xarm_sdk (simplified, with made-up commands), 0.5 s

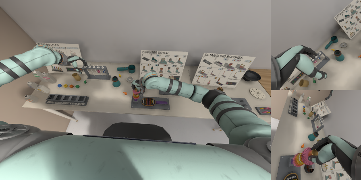R 398 23 230, 0 0 -100, 66 75 0, 17, tips 13 22 105, 20 50 106, 4 53 105. L 471 379 337, -1 -19 -98, -99 11 -1, 61, tips 13 -3 105, 18 -76 105, 3 -76 105. Base. Camera 62 6 772, 52 3 -85, 7 -100 0
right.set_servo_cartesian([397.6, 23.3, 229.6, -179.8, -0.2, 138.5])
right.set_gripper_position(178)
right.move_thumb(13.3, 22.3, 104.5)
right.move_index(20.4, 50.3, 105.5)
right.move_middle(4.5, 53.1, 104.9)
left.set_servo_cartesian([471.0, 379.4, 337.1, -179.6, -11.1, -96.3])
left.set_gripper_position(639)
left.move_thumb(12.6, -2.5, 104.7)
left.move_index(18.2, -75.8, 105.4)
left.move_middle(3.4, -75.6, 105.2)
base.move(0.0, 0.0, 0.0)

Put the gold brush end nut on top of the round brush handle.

right.set_servo_cartesian([398.7, 23.8, 229.3, -180.4, 0.0, 80.0])
right.set_gripper_position(23)
right.move_thumb(15.6, 44.2, 97.5)
right.move_index(18.4, 39.2, 101.4)
right.move_middle(4.4, 43.7, 100.9)
left.set_servo_cartesian([471.0, 379.1, 337.3, -179.6, -11.0, -96.3])
left.move_thumb(12.6, -2.6, 104.7)
left.move_index(18.2, -76.0, 105.3)
left.move_middle(3.5, -75.1, 105.2)
base.move(0.0, -0.1, 0.0)
